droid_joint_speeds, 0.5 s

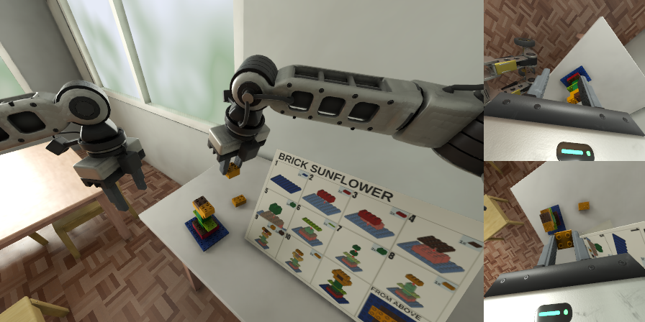R joints 100 11 -85 92 -94 80 41, 457 72 1015, 27 25 -93, 67 -74 0, 30. L joints 98 68 -87 116 97 -97 -45, 383 292 969, 1 0 -100, 100 -5 1, 55. Torso joints 367. Base. Camera 128 10 1258, 82 9 -57, 11 -99 0

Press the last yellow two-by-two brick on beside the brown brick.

[-0.15, -0.47, -0.10, -0.54, -0.12, -0.18, -0.20, 0.99, 0.00, 0.00, 0.00, 0.00, 0.00, 0.00, 0.00, 0.50, 0.000, 0.000, 0.000, 0.000]
